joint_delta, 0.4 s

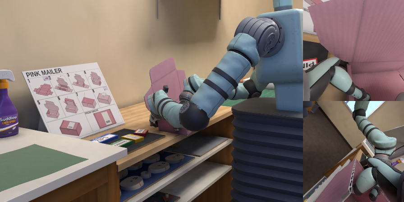R joints 38 14 -44 93 77 -73 -20, 400 81 786, 7 17 -98, -3 99 17, 22, tips 12 20 104, 17 62 104, 3 46 107. L joints 27 36 -35 98 74 -51 81, 476 59 804, -17 -88 -45, -91 -3 41, 74, tips 16 5 105, 18 -84 106, 4 -79 105. Torso joints 240. Base. Camera -341 1462 1196, 52 -83 -19, -85 -53 0

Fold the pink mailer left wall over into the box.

R512506502517509485525557t500472500i500530498m501537499 L558531501447666424552505t497501500i500499500m500494500 B500500500
